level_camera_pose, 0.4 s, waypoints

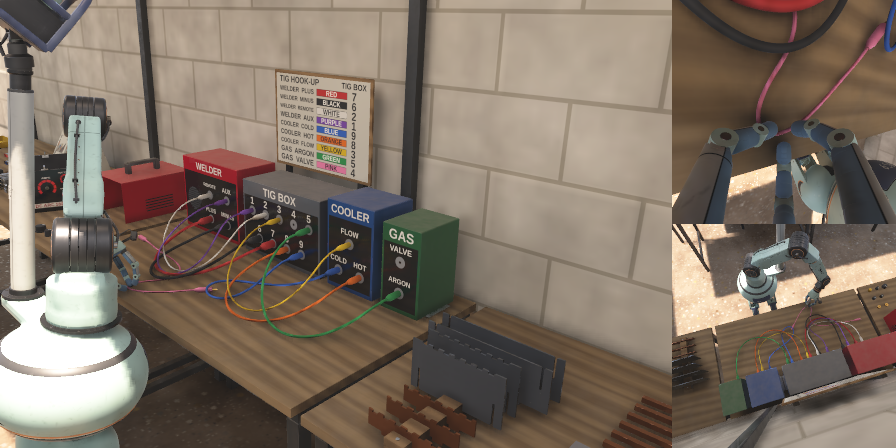R -598 762 1652, 47 87 -15, 27 -31 -91, 20, tips 0 -17 146, 16 9 146, -16 9 147. Base. Camera 782, 0 33 94, 100 -1 0
R350691663547587485527469409020t500500500i500500500m500500500 B500500500

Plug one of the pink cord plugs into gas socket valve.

R342691671545587483524470408028t500487504
